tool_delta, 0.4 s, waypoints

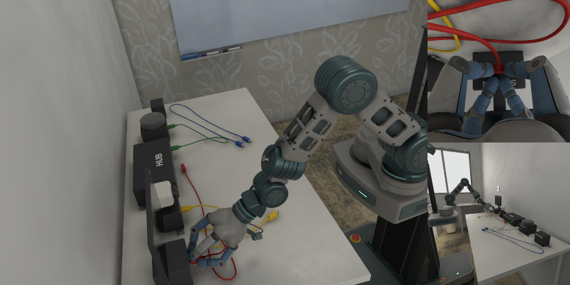R -141 719 535, -77 60 -19, -27 -59 -76, 16, tips 0 -22 155, 23 0 156, 0 12 157, -12 0 158. Base. Camera 778, -8 57 82, 99 13 0

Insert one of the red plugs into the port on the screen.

R492506512499499500484t500527484i468500479m500500500r500500499 B500500500
